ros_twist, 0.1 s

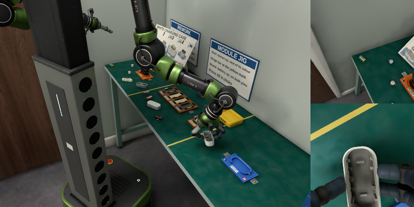R 154 -552 843, 22 -3 -98, 63 -76 16, 31, tips 0 -24 129, 12 24 130, -12 24 130. L 304 267 1121, 67 47 -57, 58 -82 0, 126, tips 0 75 145, 12 -74 147, -12 -74 147. Base. Camera -626 -841 1551, 67 50 -55, 60 -80 1

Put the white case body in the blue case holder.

right_twist: {linear: {x: -0.012, y: -0.049, z: 0.103}, angular: {x: -0.84, y: -0.20, z: -1.09}}
right_gripper: {position: 0.016}
right_thumb: {thumb_x: 0.000, thumb_y: 0.000, thumb_z: 0.000}
right_index: {index_x: 0.000, index_y: 0.000, index_z: 0.000}
right_middle: {middle_x: 0.000, middle_y: 0.000, middle_z: 0.000}
left_twist: {linear: {x: -0.001, y: 0.004, z: -0.001}, angular: {x: 0.00, y: 0.00, z: 0.00}}
left_gripper: {position: 0.126}
left_thumb: {thumb_x: 0.000, thumb_y: 0.000, thumb_z: 0.000}
left_index: {index_x: 0.000, index_y: 0.000, index_z: 0.000}
left_middle: {middle_x: 0.000, middle_y: 0.000, middle_z: 0.000}
cmd_vel: {linear: {x: 0.000, y: 0.000}, angular: {z: 0.00}}
